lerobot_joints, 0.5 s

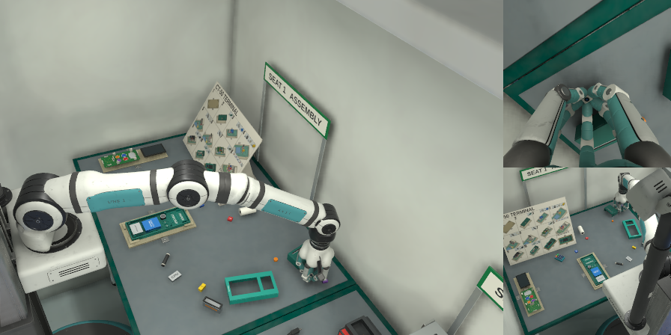R joints 21 76 41 0 64 -118, 743 -264 15, 0 0 -100, -12 99 0, 11, tips 0 -13 146, 14 -5 147, 7 11 146, -8 11 146, -14 -4 147. Torso joints 697. Base. Camera 85 -924 1182, 40 66 -64, 88 -47 7
{"j1.pos": 21.2, "j2.pos": 75.5, "j3.pos": 40.6, "j4.pos": 0.1, "j5.pos": 64.0, "j6.pos": -118.2, "grip.pos": 7, "thumb_x.pos": 0.0, "thumb_y.pos": -13.2, "thumb_z.pos": 146.4, "index_x.pos": 14.2, "index_y.pos": -4.7, "index_z.pos": 147.0, "middle_x.pos": 7.0, "middle_y.pos": 10.9, "middle_z.pos": 146.2, "ring_x.pos": -7.9, "ring_y.pos": 11.1, "ring_z.pos": 146.5, "little_x.pos": -13.6, "little_y.pos": -4.4, "little_z.pos": 146.8, "t1.pos": 697.1, "forward.pos": 0.0, "left.pos": 0.0, "turn_left.pos": 0.0}

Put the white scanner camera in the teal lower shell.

{"j1.pos": 21.5, "j2.pos": 73.9, "j3.pos": 42.5, "j4.pos": 0.2, "j5.pos": 63.6, "j6.pos": -118.6, "grip.pos": 0, "thumb_x.pos": 0.0, "thumb_y.pos": -9.3, "thumb_z.pos": 144.5, "index_x.pos": 5.8, "index_y.pos": -1.9, "index_z.pos": 143.3, "middle_x.pos": 5.2, "middle_y.pos": 5.9, "middle_z.pos": 143.4, "ring_x.pos": -5.8, "ring_y.pos": 5.1, "ring_z.pos": 143.5, "little_x.pos": -6.6, "little_y.pos": -2.3, "little_z.pos": 143.8, "t1.pos": 697.1, "forward.pos": -0.2, "left.pos": 0.1, "turn_left.pos": 0.0}
